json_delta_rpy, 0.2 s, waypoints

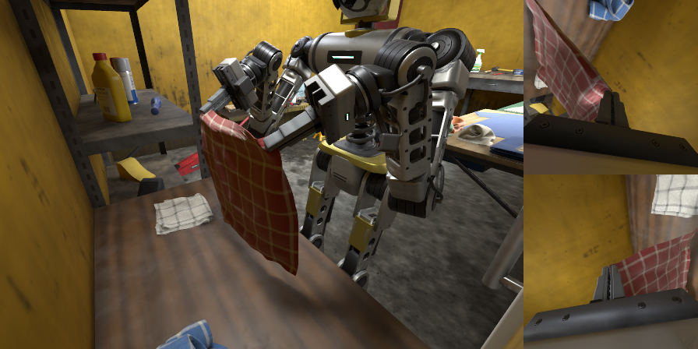R 497 -33 1139, 86 13 -49, -49 -1 -87, 2. L 489 227 1139, 80 -35 -49, 59 37 71, 2. Base. Camera 685 517 1269, -45 -76 -46, -85 52 -2

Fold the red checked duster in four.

{"right": {"position": {"x": -15.4, "y": 0.1, "z": 0.2}, "rotation": {"roll": 0.0, "pitch": -0.8, "yaw": 0.0}, "grip": 0.00}, "left": {"position": {"x": -15.2, "y": 0.0, "z": -0.3}, "rotation": {"roll": -0.7, "pitch": -0.6, "yaw": -1.1}, "grip": 0.00}, "base": {"forward": 0.1, "left": 0.0, "turn_left": 0.0}}
